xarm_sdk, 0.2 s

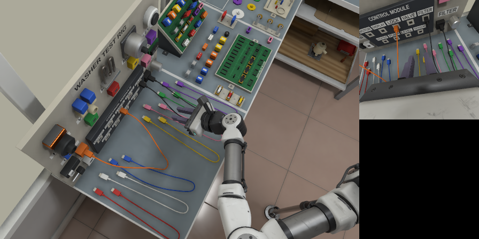R 774 112 161, 80 20 -57, 24 -97 0, 26. Camera 544 465 1095, 21 -34 -92, -72 -69 9
arm.set_servo_cartesian([774.0, 111.6, 160.7, -179.9, -55.2, 13.8])
arm.set_gripper_position(199)

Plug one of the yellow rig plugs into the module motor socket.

arm.set_servo_cartesian([794.5, 119.8, 140.8, -179.9, -54.7, 14.3])
